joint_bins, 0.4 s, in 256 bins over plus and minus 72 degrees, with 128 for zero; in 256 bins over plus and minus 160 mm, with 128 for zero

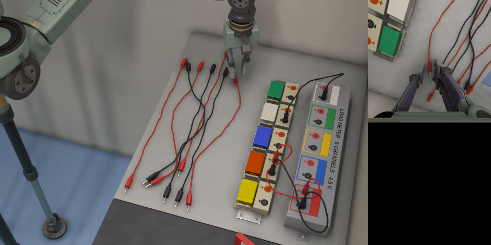R joints -58 110 102 81 66 80 65, 788 168 65, 1 -5 -100, -99 -10 0, 21. Torso joints 619. Base. Camera 621 -873 1084, 1 64 -77, 100 -2 -1

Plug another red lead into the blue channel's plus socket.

128 127 129 128 129 128 128 45 128 128 128 128
